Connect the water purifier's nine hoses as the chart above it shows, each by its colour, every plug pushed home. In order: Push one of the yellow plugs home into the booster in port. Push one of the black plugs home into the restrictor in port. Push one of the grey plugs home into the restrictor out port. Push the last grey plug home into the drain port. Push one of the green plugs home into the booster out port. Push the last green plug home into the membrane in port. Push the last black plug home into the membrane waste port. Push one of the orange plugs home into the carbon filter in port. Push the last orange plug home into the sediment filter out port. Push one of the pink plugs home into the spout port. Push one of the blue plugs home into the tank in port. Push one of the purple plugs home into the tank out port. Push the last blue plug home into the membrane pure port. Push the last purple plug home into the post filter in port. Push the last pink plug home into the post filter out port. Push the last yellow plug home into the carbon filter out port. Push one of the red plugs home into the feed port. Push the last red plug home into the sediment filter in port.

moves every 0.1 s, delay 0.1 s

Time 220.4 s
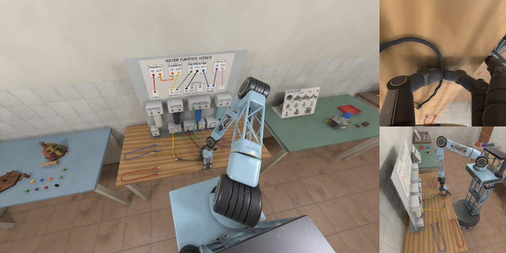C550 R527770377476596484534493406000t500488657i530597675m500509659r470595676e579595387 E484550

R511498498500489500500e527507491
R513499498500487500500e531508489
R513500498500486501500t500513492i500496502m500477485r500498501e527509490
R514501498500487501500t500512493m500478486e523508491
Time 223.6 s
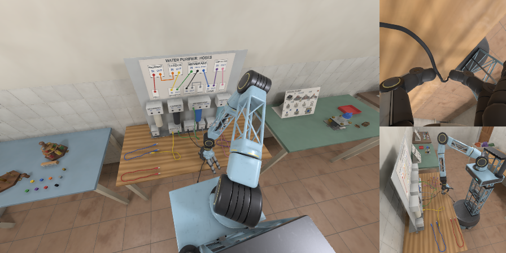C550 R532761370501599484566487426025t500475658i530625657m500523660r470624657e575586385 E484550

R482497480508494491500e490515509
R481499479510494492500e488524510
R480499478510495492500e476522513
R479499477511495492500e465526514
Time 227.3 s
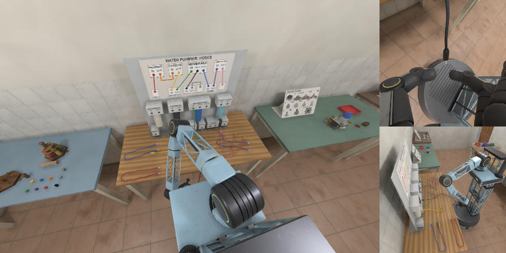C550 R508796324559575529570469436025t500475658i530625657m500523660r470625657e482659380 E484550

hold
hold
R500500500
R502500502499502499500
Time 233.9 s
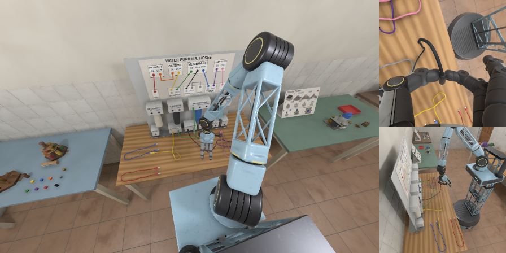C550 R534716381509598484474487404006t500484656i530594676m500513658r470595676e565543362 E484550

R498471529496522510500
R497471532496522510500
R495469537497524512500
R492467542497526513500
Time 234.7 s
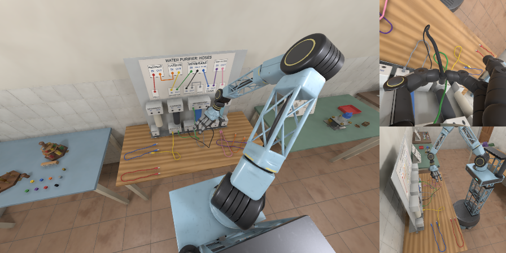C550 R530688414463592487425463446006t500483656i530594676m500513658r470595676e592544349 E484550

R491489553501527514500
R492496551501523512500
R492502543501515509500
R492507533501507505500
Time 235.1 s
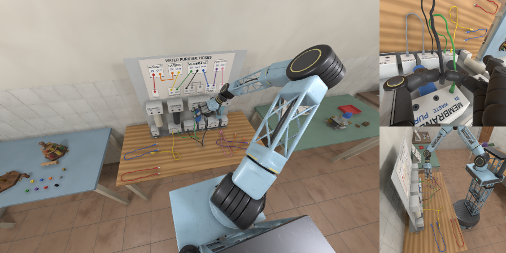C550 R527682437445583506418448477006t500483656i530594676m500513658r470595676e600552351 E484550

R494507519501503502500
R496504507
hold
hold
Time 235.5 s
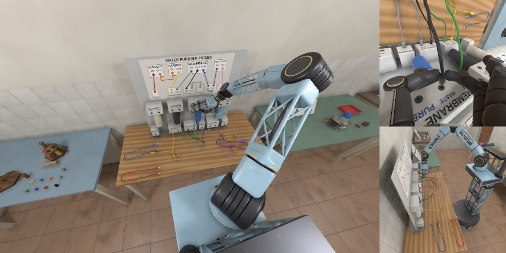C550 R525684447442581510419444482006t500483656i530594676m500513658r470595676e601558356 E484550

hold
hold
hold
hold
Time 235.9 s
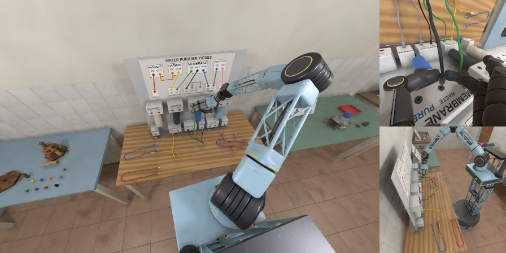C550 R525684447442581511419444482006t500483656i530594676m500513658r470595676e601558356 E484550

hold
hold
Rt500514493i500512494m500474483r500511495
Ri500517491r500517491
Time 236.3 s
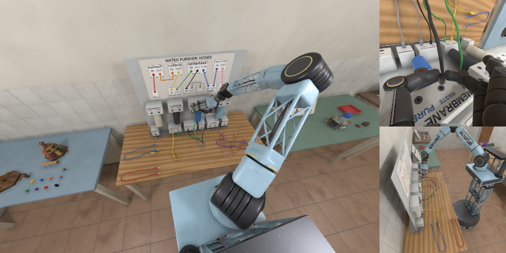C550 R525684447442581511419444482006t500483656i530594676m500513658r470595676e601558356 E484550

Ri500517490r500517490
Ri500516489r500516489
Ri500515488r500515489
hold
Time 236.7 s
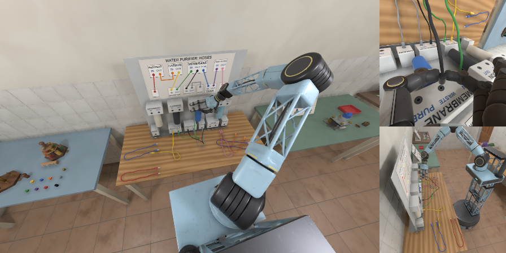C550 R525684447442581511419444482006t500483656i530612666m500513658r470613666e601558356 E484550

Ri500507494r500508493
hold
hold
R498501500502502500500
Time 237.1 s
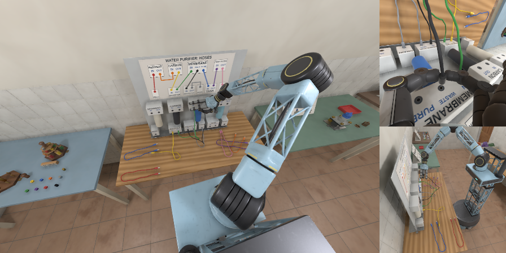C550 R525684447442581511419444482006t500483656i530624657m500513658r470625657e601558356 E484550

R497502501505505501500
R497502501508507502500
R497502501509508502500
R497502502508507501500
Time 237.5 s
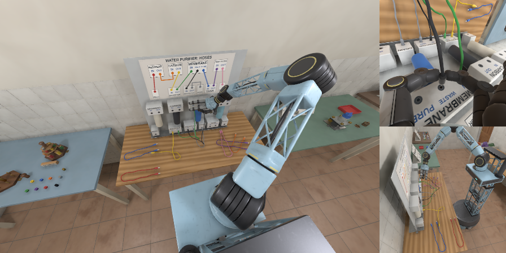C550 R524685448442579520419444483006t500483656i530624657m500513658r470626656e604558354 E484550

R497502501506506501500
hold
hold
hold
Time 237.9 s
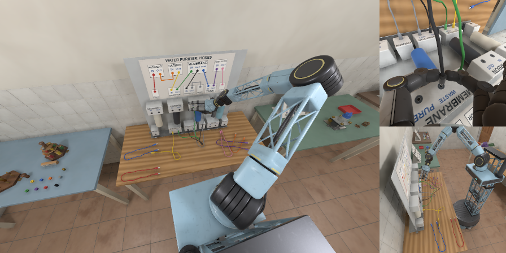C550 R523685448443576531418444485006t500483656i530624657m500513658r470626655e608558351 E484550

hold
R500500502500499500500
R500500504500497500500
R500500505499497500500
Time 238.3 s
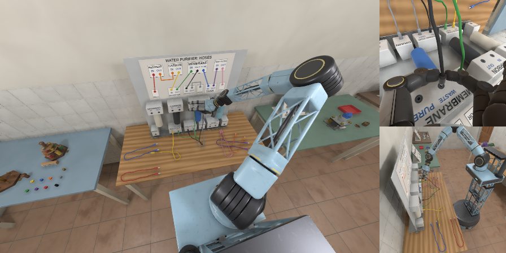C550 R523685449443576531418444485006t500483656i530624657m500513658r470626655e608559352 E484550

R500500505499497500500
R499501504
R498502504
R498502505
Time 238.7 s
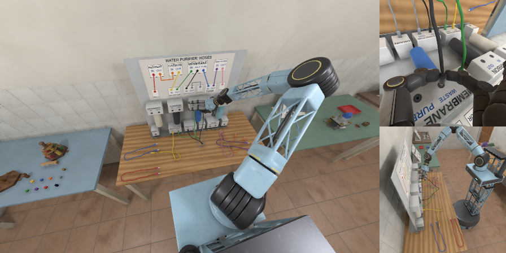C550 R523685451441576528419444482006t500483656i530624657m500513658r470626655e607561353 E484550

R498501505
R498500504
R499500504
R499500505
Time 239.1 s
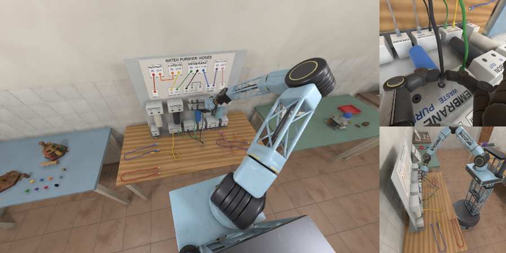C550 R522686453441576528419444482006t500483656i530624657m500513658r470626655e606562355 E484550

R499499506
R499499504
hold
hold
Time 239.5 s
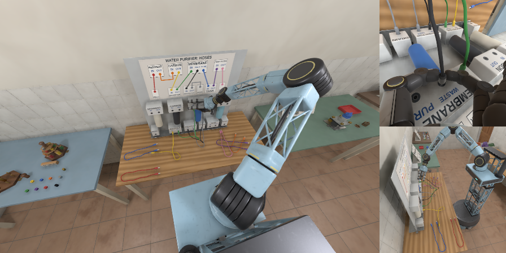C550 R521686455441576528419444482006t500483656i530624657m500513658r470626655e606562356 E484550

hold
R500499505
R499499508
R499500510
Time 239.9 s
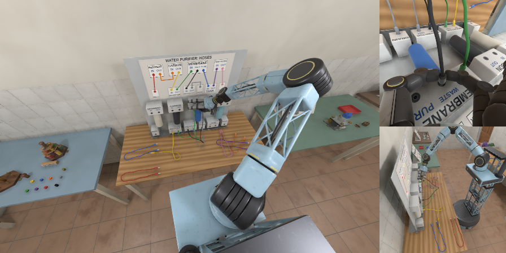C550 R521686455441576528419444482006t500483656i530624657m500513658r470626655e606562357 E484550

R499499512
hold
hold
hold
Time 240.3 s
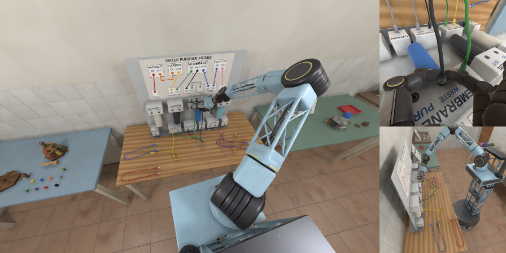C550 R521686457441576528419444482006t500483656i530624657m500513658r470626655e605563358 E484550

hold
R501498504t500512494i500501499m500477486
R501498500t500505498i500501500m500490495
R502497495500498500500t500500499i500499500m500499500
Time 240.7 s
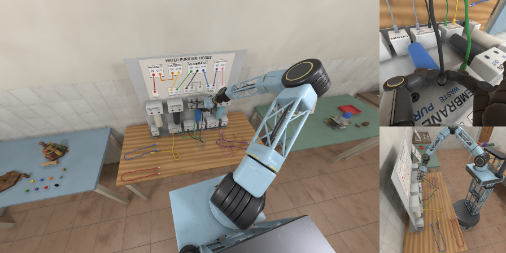C550 R521686456441576529419444482006t500483656i530624656m500513658r470626655e605563357 E484550

R503497489500497500500t500500499i500499501m500500499
R503497485499496500500t500500499m500500499
R503497484499496500500t500500499m500500499
R502498491t500498499m500502499
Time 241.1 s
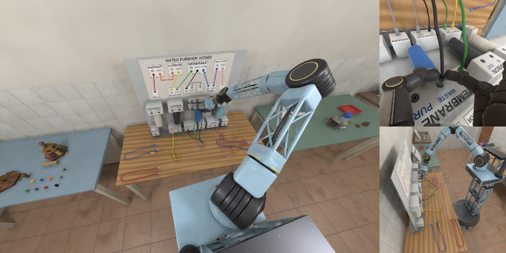C550 R522685452440576526420444479009t500481657i530624657m500514659r470626655e607562355 E484550

Rt500497500m500503500
R499500500t500497501m500505501r500499501
Re498499501
Rm500503501
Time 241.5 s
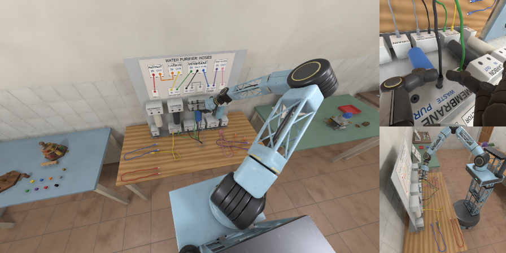C550 R522685450440576525420444478015t500479657i530624657m500517659r470625656e608562354 E484550

Rt500499501m500502501
hold
hold
hold
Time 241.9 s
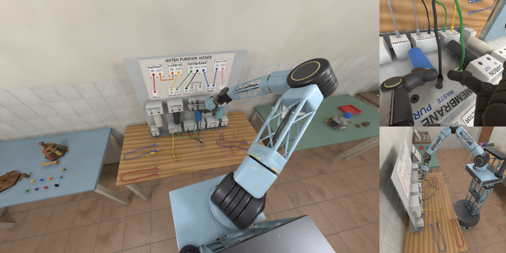C550 R522685450440576525420444478018t500478657i530624657m500519660r470625656e608562354 E484550

R501500500
hold
hold
hold
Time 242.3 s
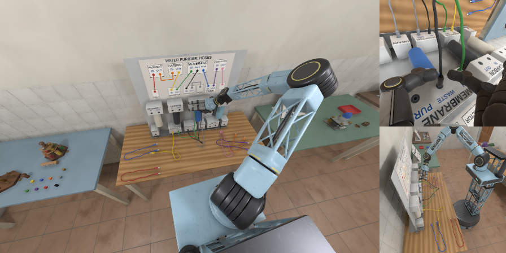C550 R522685450440576525420444478018t500478658i530624657m500520660r470625656e608562354 E484550

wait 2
Rt500503500m500498500
Rt500506500m500495500
hold
Rm500495500
Rt500503500m500495500
Rt500503500m500495500
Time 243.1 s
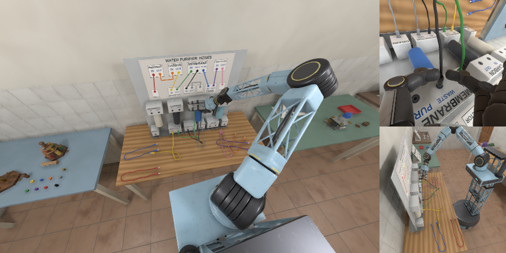C550 R522685450440576525420444478010t500482658i530624657m500515660r470625656e608562354 E484550

Rt500504500m500495500
Rt500504500m500495500
Rt500504500m500495500
Rt500505500m500495500
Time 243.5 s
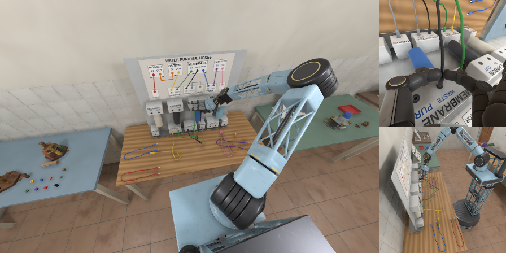C550 R522685450440576525420444478001t500485658i530624657m500510660r470625656e608562354 E484550

Rt500501499m500499499
Rt500508494i500497503m500487492r500497503
Rt500515490i500494505m500477484r500494505
Rt500519487i500493506m500471478r500493506
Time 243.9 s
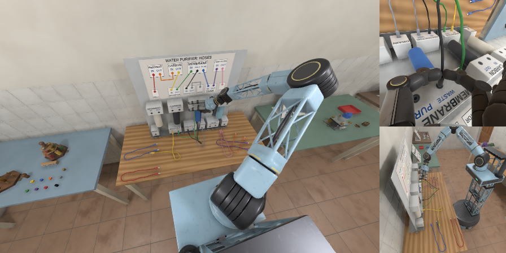C550 R522685450440576525420444478000t500486659i530624657m500509661r470624657e608562354 E484550

Ri500492506r500492506
Rt500517488i500492506m500474481r500492506
Rt500514491i500492506m500479486r500492506
Rt500511493i500492505m500484490r500492505
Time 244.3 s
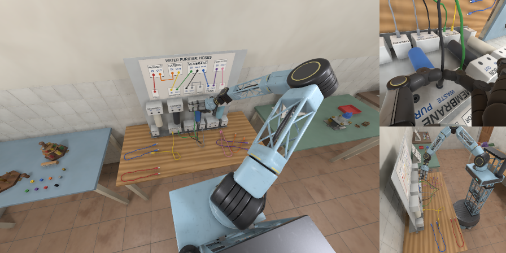C550 R522685450440576525420444478000t500487659i530616664m500508660r470617663e608562354 E484550

R500500501t500510494i500492505m500485491r500492505
R499500504i500492505r500492505
R498500508i500492505m500484490r500492505
R497500511t500512492i500492504m500481488r500492505
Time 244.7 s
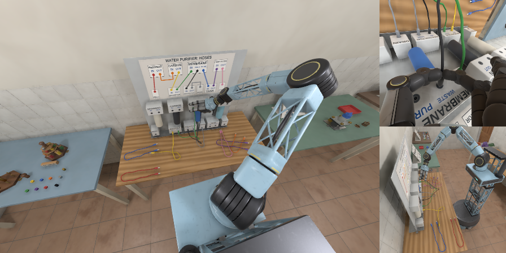C550 R522685450440576525420444478000t500486659i530607670m500508661r470607669e608562354 E484550

R497500515t500514491i500493503m500479486r500492504
R497500518t500516490i500495502m500476484
R497500520t500517489i500496502m500474482
R497499521t500519488m500471480r500498501
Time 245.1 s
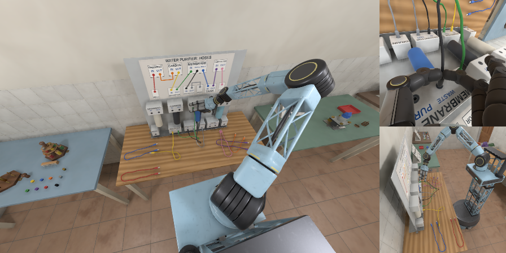C550 R522685452439576524420444478000t500487658i530597675m500509660r470597675e607563357 E484550

hold
hold
Rr500499500
R497499522
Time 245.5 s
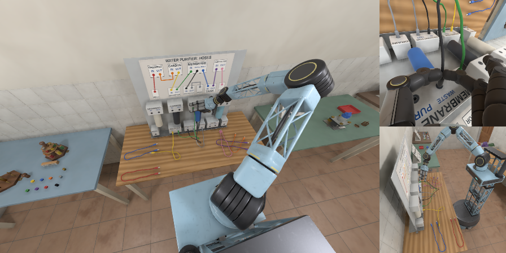C550 R522685452439576524421444478000t500487658i530594677m500509660r470595676e607563357 E484550

hold
R497499523
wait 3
R498499512t500516489i500503498m500475483r500503499
R499499502t500506494i500515492m500488491r500513493
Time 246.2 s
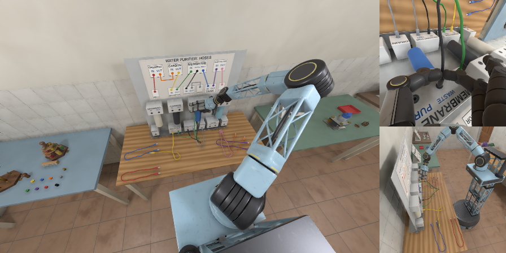C550 R522685452439576524421444478000t500487658i530594677m500509660r470594676e607563357 E484550

R500499499501500500500t500495498i500522488m500505498r500525485
R500499499t500491500i500520488m500512500
R500500499t500491501i500516489m500513501r500515489
Rt500492501i500510492r500510492
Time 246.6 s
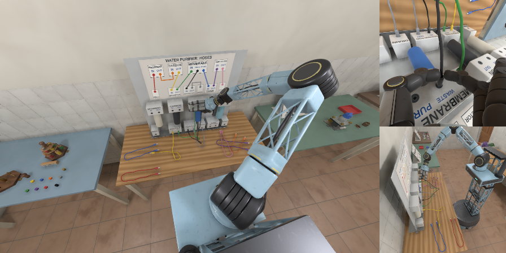C550 R522685450440576525420444478010t500482657i530616664m500515659r470617663e609562354 E484550

R501500499t500497501i500510492m500503501r500506495
Rt500499500i500505495
Rt500501500
R499500500i500501499
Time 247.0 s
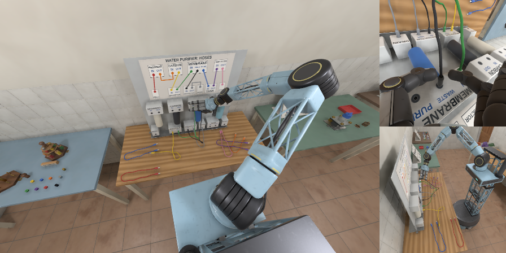C550 R523685450440576525420444477020t500477658i530623658m500521660r470624657e609562353 E484550

Ri500505496
Ri500505496
Ri500502498
hold
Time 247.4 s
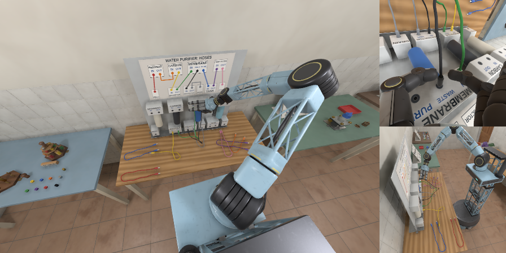C550 R522685450440576525420444477019t500478658i530626656m500520660r470624657e609562353 E484550

Rt500502500m500497500
Rt500505500m500495500
Rm500495500
Rt500504500m500495500
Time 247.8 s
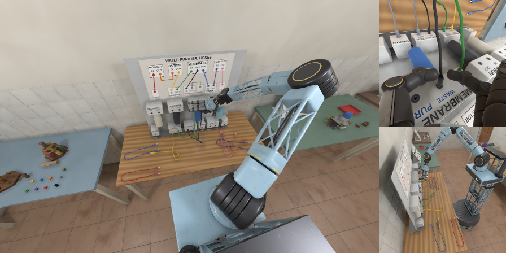C550 R522685450440576525420444477014t500480658i530622659m500517660r470624657e609562353 E484550

Rt500503500m500495500
Rt500503500m500495500
Rt500504500m500495500
Rt500504500m500495500
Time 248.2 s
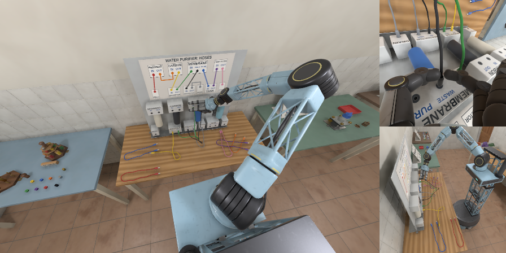C550 R522685450440576525420444477005t500484658i530622659m500512660r470624657e609562353 E484550

Rt500504500m500495500
R499500500t500505500m500494500
Rt500501499m500494499
Rt500503498m500495497
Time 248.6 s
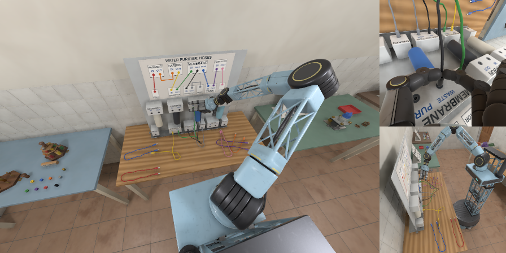C550 R522685450440576525420444477000t500486659i530622659m500509662r470624657e609562353 E484550

Rt500511493i500499500m500484489r500495504
Rt500518489i500496503m500475481r500493506
Rt500520487i500493506m500471478r500492506
Ri500494505m500472478r500492506
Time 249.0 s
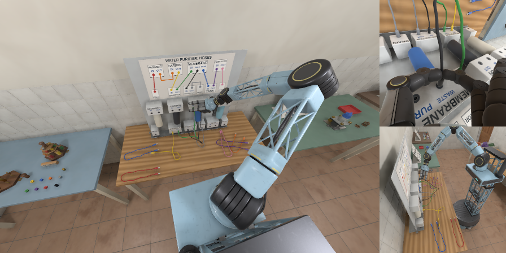C550 R522685450440576525420444477000t500487658i530616664m500507661r470620661e609562353 E484550

Ri500495503r500492506
Ri500495503r500492505
R499500502r500492505
R498500506i500501499r500492505
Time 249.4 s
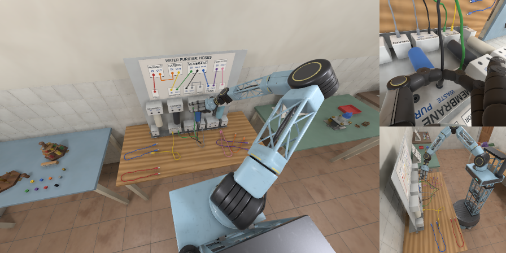C550 R522685450440576525420444477000t500487658i530605672m500507661r470610668e609562353 E484550

R498500510r500492505
R498500513t500517488m500473480r500492505
R497500517t500515490i500506496m500476483r500492504e491502509
R497500520t500513492i500507495m500479486r500496502
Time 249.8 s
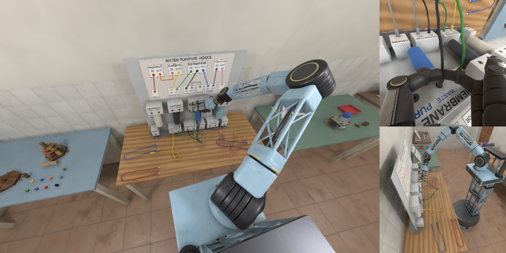C550 R522685452439576524421444477000t500487658i530603674m500508661r470601674e608563356 E484550

R496500520t500511494i500509494m500482489r500501499
R496501516t500509495i500509494m500486492r500506497
Rt500506497i500510493m500489495r500509495
Rt500504498i500510493m500493497r500510494
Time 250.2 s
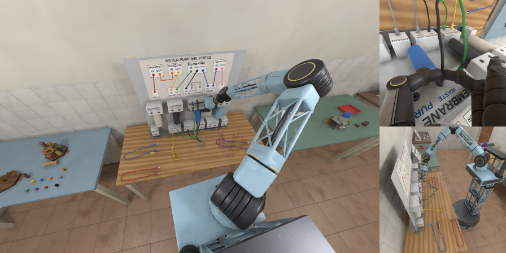C550 R522685454439575525421443477000t500487658i530608670m500508660r470601673e606563357 E484550

Ri500509493r500510494
Ri500508493r500509495
Rt500504499i500506495r500507496
hold
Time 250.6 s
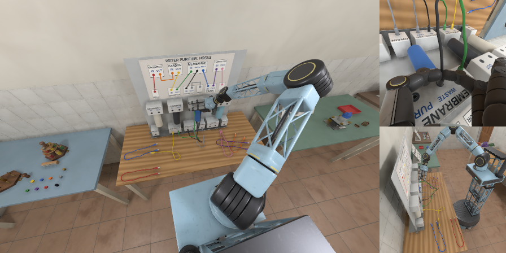C550 R522685454439575525421444477000t500487657i530614666m500508659r470614666e606563357 E484550

Ri500506495r500503497
hold
hold
Ri500505496r500501500
R496499517
